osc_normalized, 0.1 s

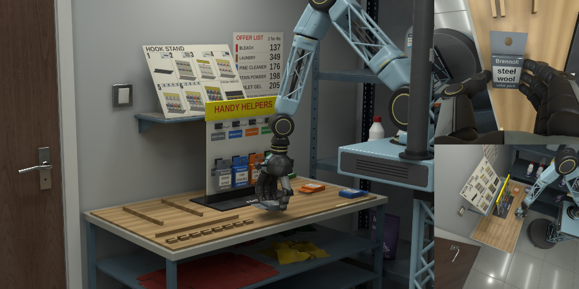R 565 74 65, 5 3 -100, 98 -19 4, 60, tips 0 -43 176, 30 40 178, 0 40 178, -30 40 178. Base. Camera -947 1688 658, 74 -65 -17, -66 -75 0

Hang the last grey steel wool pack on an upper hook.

[0.042, 0.023, 0.014, 0.104, -0.060, -0.122, 0.42, 0.000, 0.000, 0.000, 0.000, 0.000, 0.000, 0.000, 0.000, 0.000, 0.000, 0.000, 0.000, 0.000, 0.000, 0.000]
